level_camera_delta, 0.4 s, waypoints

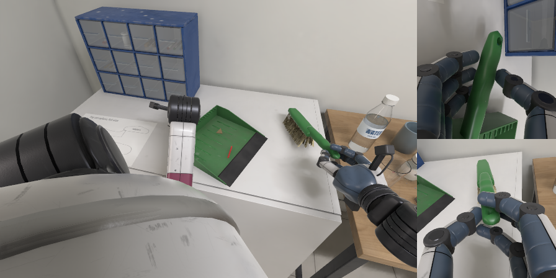R 311 397 355, -2 29 96, 99 11 -1, 16, tips 0 -13 146, 23 -1 142, 0 21 147, -23 -8 141. L -95 441 592, -15 61 77, 30 -72 63, 21, tips 0 19 144, 23 -18 146, 0 -19 146, -23 -11 145. Camera 1272, 0 69 72, 100 0 0

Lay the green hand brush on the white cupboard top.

R490509580500500500485t500519491i500500500m500471488r500499500 L499499511501500501486t500494498i500503499m500503499r500503499
